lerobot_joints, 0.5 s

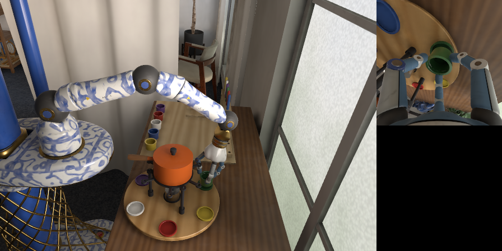R joints -6 65 -2 59 -5 69 37, 614 25 73, -21 -13 -97, 86 -50 -12, 50, tips 0 -34 146, 28 15 146, -30 16 146. Torso joints 577. Base. Camera 549 -806 840, -2 84 -54, 100 6 5
{"j1.pos": -6.2, "j2.pos": 65.1, "j3.pos": -1.6, "j4.pos": 58.6, "j5.pos": -5.1, "j6.pos": 69.4, "j7.pos": 37.5, "grip.pos": 35, "thumb_x.pos": 0.0, "thumb_y.pos": -33.7, "thumb_z.pos": 146.2, "index_x.pos": 27.9, "index_y.pos": 15.4, "index_z.pos": 146.2, "middle_x.pos": -29.7, "middle_y.pos": 16.3, "middle_z.pos": 146.3, "t1.pos": 576.8, "forward.pos": 0.0, "left.pos": 0.0, "turn_left.pos": 0.0}

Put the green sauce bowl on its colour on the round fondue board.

{"j1.pos": -6.3, "j2.pos": 65.5, "j3.pos": -1.7, "j4.pos": 59.4, "j5.pos": -5.1, "j6.pos": 68.2, "j7.pos": 37.7, "grip.pos": 25, "thumb_x.pos": 0.0, "thumb_y.pos": -21.1, "thumb_z.pos": 142.3, "index_x.pos": 14.2, "index_y.pos": 6.9, "index_z.pos": 141.2, "middle_x.pos": -14.5, "middle_y.pos": 5.3, "middle_z.pos": 140.9, "t1.pos": 576.9, "forward.pos": 0.0, "left.pos": 0.2, "turn_left.pos": 0.0}
